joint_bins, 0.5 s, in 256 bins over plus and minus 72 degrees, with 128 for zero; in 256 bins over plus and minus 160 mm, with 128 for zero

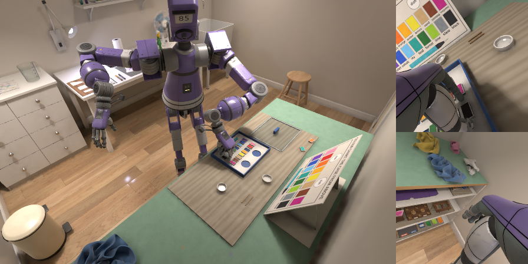R joints 85 116 -80 135 -123 52 -121, 312 -451 187, 0 0 -100, 91 -43 0, 96, tips 15 -12 123, 21 106 124, 4 106 125, -13 107 122. L joints 77 30 -87 109 26 -98 108, 462 85 37, 0 -1 -100, -87 -50 0, 21, tips 15 -22 124, 15 -71 125, 6 -44 70, -10 -41 63. Torso joints 494. Base. Camera 1157 -237 854, -73 19 -65, 28 96 -3

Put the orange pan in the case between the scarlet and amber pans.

128 128 128 128 128 128 128 255 128 128 128 128 128 128 128 128 128 128 128 128 129 139 135 133 135 118 137 55 128 128 128 128 128 128 128 128 130 128 128 128 128 128 128 128
